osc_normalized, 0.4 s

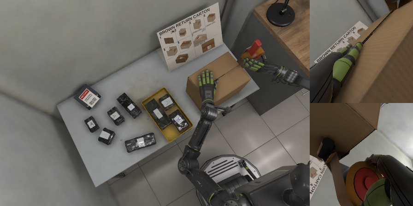R 664 -286 284, 99 9 8, -10 98 17, 96, tips 12 -4 124, 22 111 119, 5 112 122, -12 110 120, -28 107 100. L 628 -6 176, 40 -19 -90, -81 39 -44, 33, tips 57 -103 74, 27 -146 94, 4 -156 99, -18 -147 95, -40 -124 84. Base. Camera 292 387 1482, 28 -6 -96, -40 -91 -6

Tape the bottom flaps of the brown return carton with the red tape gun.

[-0.005, 0.015, 0.000, 0.000, 0.000, 0.000, -0.80, 0.024, 0.002, 0.004, 0.000, 0.000, 0.000, 0.000, 0.000, 0.000, 0.000, 0.000, 0.000, 0.000, 0.000, 0.000, 0.000, 0.000, 0.000, 0.000, 0.000, 0.000, 0.68, 0.005, 0.007, 0.003, -0.003, 0.018, 0.017, -0.001, 0.010, 0.004, -0.002, 0.009, 0.012, -0.002, 0.006, 0.006, 0.000, 0.000, 0.000]
